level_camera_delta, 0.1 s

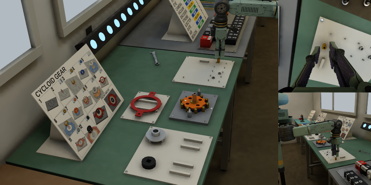R 352 859 1766, 0 100 0, -4 0 -100, 24. Base. Camera 912, -3 52 86, 100 6 0

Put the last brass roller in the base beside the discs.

R499505501500500500500 B500500500
